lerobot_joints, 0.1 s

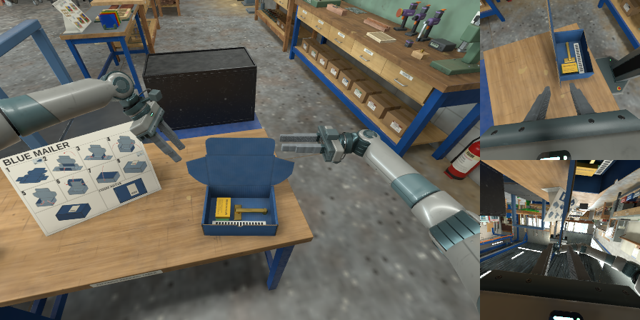R joints 44 37 -43 70 142 -72 93, 670 -142 296, 1 100 0, -100 1 5, 37. L joints 82 44 -89 84 110 -71 -56, 669 206 255, -5 -47 -88, -100 1 5, 50. Torso joints 893. Base. Head 0 46. Camera 138 -1 769, 69 0 -72, 0 -100 0
{"right_j1.pos": 43.9, "right_j2.pos": 36.9, "right_j3.pos": -42.9, "right_j4.pos": 70.2, "right_j5.pos": 142.0, "right_j6.pos": -71.5, "right_j7.pos": 92.8, "right_grip.pos": 29, "left_j1.pos": 82.5, "left_j2.pos": 44.3, "left_j3.pos": -88.8, "left_j4.pos": 83.6, "left_j5.pos": 109.8, "left_j6.pos": -70.5, "left_j7.pos": -55.6, "left_grip.pos": 39, "t1.pos": 892.8, "forward.pos": 0.0, "left.pos": 0.0, "turn_left.pos": 0.0, "pan.pos": 0.1, "tilt.pos": 45.8}

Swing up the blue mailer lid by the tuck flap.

{"right_j1.pos": 43.9, "right_j2.pos": 34.5, "right_j3.pos": -43.8, "right_j4.pos": 72.5, "right_j5.pos": 140.1, "right_j6.pos": -67.5, "right_j7.pos": 94.3, "right_grip.pos": 25, "left_j1.pos": 82.5, "left_j2.pos": 44.3, "left_j3.pos": -88.8, "left_j4.pos": 83.6, "left_j5.pos": 109.8, "left_j6.pos": -70.5, "left_j7.pos": -55.5, "left_grip.pos": 39, "t1.pos": 892.8, "forward.pos": 0.0, "left.pos": 0.2, "turn_left.pos": 0.0, "pan.pos": 0.1, "tilt.pos": 45.8}
